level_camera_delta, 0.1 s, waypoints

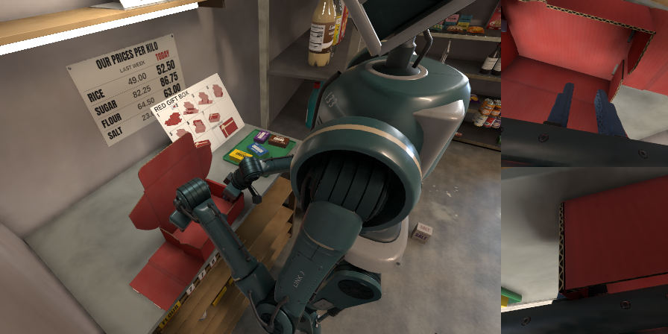R -118 670 605, -45 85 26, -48 1 -88, 9. L -214 576 439, -32 87 36, -54 14 -83, 30. Base. Camera 698, -3 66 75, 100 5 0

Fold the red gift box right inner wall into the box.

R500502500501500501491 L501498498501500500470 B500500500
